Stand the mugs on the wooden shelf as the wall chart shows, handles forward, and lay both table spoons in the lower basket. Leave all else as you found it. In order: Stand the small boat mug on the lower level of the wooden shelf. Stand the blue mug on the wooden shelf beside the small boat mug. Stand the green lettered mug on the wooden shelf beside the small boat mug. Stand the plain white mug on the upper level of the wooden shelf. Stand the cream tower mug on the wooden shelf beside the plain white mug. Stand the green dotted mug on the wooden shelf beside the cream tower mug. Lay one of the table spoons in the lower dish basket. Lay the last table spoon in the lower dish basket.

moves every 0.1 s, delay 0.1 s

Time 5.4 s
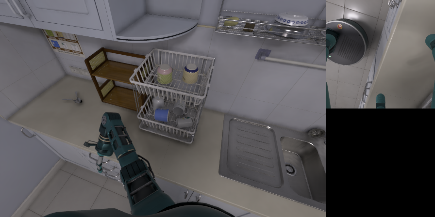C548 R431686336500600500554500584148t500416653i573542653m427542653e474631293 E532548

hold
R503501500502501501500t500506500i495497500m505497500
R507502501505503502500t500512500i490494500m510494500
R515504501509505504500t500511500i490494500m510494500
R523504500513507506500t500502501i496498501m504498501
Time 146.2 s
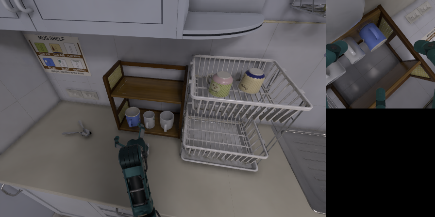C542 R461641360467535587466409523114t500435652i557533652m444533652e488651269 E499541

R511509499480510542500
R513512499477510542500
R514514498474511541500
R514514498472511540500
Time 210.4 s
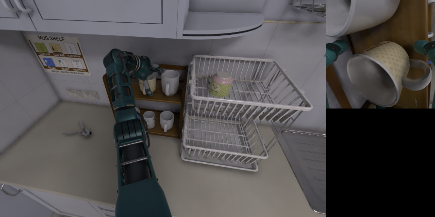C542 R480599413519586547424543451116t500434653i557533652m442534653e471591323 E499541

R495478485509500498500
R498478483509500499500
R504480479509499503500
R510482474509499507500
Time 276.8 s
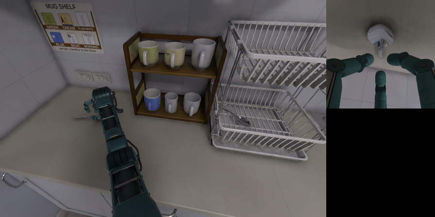C542 R407632393432571516458479412026t500478653i518511652m482511652e464612312 E499541

R482517504
R483517504
R486514503
R490510502
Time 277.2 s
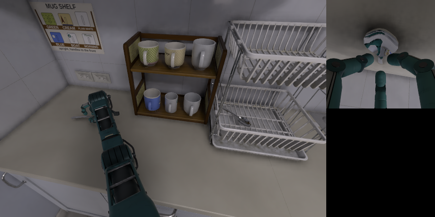C542 R401638394432571516458479412026t500478653i518511652m482511652e462609312 E499541

R495505501
hold
Ri502501501
hold
Rt500503500i500500501m502499500
Rt500505500i498499501m504498500
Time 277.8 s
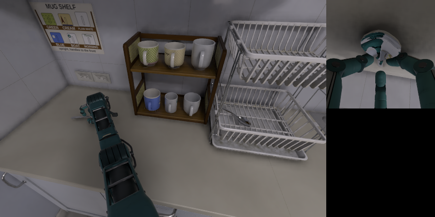C542 R398640395431571516458479412025t500478652i517510651m482511652e460608312 E499541

Rt500505500i498499501
Rt500505500i497498501m504498500
Rt500505500i497498501m504498500
Rt500505500i497498500m504498500
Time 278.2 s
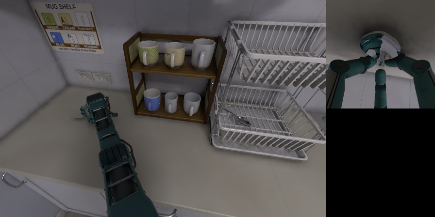C542 R398641395431571516458479412016t500484653i514508652m485509652e460608312 E499541

Rt500505500i496498500m504498500
Rt500500499i501500500m504498500
Rt500502499i499499500m501500500
Rt500506497i494496497m505497497
Rt500510496i488493494m509495494
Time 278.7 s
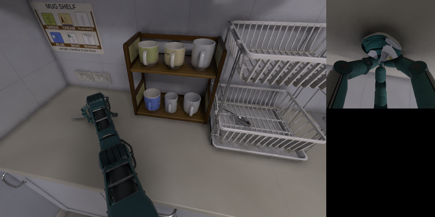C542 R398641395431571516458479412009t500488653i512507653m489506653e460608312 E499541

Ri489494494
Rm509495495
Rt500509496i488493493m510495495
R500500500t500511495i487492492m510494495
R500494501t500512494i486491491m510494494
R499486501m509495495
R499478501i485491491
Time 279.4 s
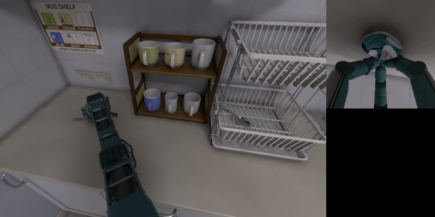C542 R398640395431571516458479412005t500489653i511506653m492504650e460608312 E499541

R500478500m506497497
R500484500
Ri486490491m504498498
Rt500510495i488491492m502499499
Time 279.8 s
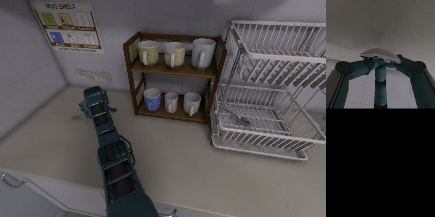C542 R398632395431571516457479412003t500489653i511506653m494503649e459605313 E499541

Rt501508496i490492494m500501501
R502499499i490491493
R511496498t501509495i489491492
R522493496500500499500t501509496i490491493
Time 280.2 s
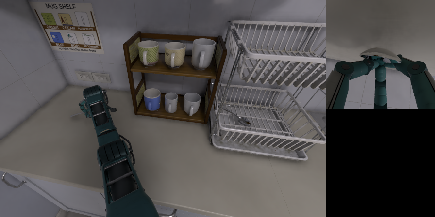C542 R398632395432571516458479412004t500489653i511506653m493504650e459605313 E499541

R536488493t501509496i490491493
R547485490500500498500t501509496i490490493
R557483488t501510494i489490492m501500499
R563482485500500498500t501511494i488489491m503499498
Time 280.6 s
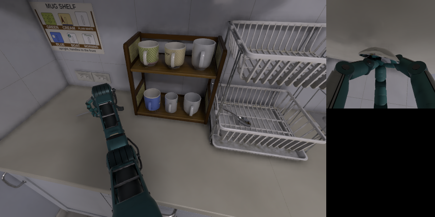C542 R411628392433572517457480412004t500489653i511506652m493504651e466612312 E499541

R566483484501500499500t501512494i487488491m504498498
R566484482502500499500t501512494i487488491
R565484481503501499500t501512494i487488491
R564484480503501498500t501512494i487488491
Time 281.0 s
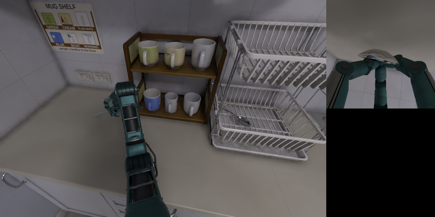C542 R434622387434573518456482412004t500489653i511506652m493504650e479620311 E499541

R564484480503502499500t501512494i487488491m503499499
R565483479504502499500t501512494i487488491m503499499
R565484478505502499500t501512494i487487491m503499499
R564484477505502498500t501512494i487487491m503499499
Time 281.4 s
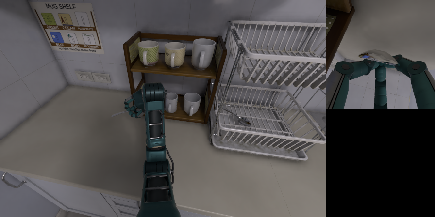C542 R463614377436573525453488413004t500489653i511506652m493504650e493625310 E499541

R563485476505503498500t501512494i487487491m502500499
R563485475506504499500t501512493i487487490m502500499
R563485474507504499500t501512493i487487490m502500499
R563486473507504498500t501512493i487487490m502500499
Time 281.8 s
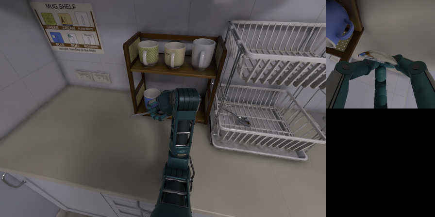C542 R489608368439572534449497414004t500489653i511506652m493504650e509627306 E499541

R562487473507504498500t501512493i487487490m502500499
R561488472506505498500t501510495i489488492m501501500
R560489470505507498500t501506497i491491494m502500499
R561490470504508498500t501504498i492492495m505498498
